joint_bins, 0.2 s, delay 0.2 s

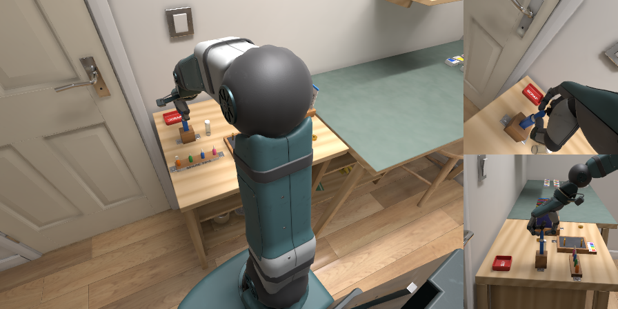R joints 6 13 107 24 0, 608 -47 930, 0 0 -100, 99 -11 0, 5, tips 16 33 106, 21 62 108, 7 44 72. Torso joints 474. Camera 7 132 1424, 56 -35 -75, -53 -85 0

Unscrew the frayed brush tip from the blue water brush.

128 128 128 128 128 1 127 133 126 130 122 126 128 128 128 128
